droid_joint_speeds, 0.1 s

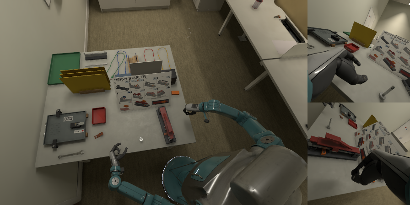R joints 30 39 -31 122 40 -81 18, 444 -176 991, 1 0 -100, 87 49 1, 10, tips 15 30 124, 16 64 125, 6 45 62. L joints 14 14 28 81 72 -65 2, 522 327 942, 31 -85 -42, -94 -34 0, 23, tips 15 -20 124, 15 -73 125, 6 -44 74. Torso joints 389. Base. Camera 312 281 1966, 32 -28 -91, -59 -81 5

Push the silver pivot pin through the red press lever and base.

[-0.01, 0.02, 0.02, -0.03, 0.03, 0.04, -0.03, 1.00, 0.000, 0.000, 0.000, 0.000, 0.000, 0.000, 0.000, 0.000, 0.000, 0.01, -0.01, -0.02, 0.02, -0.03, 0.01, 0.02, 0.76, 0.000, 0.000, 0.000, 0.000, 0.000, 0.000, 0.000, 0.000, 0.000, 0.000, -0.012, -0.016, -0.03]
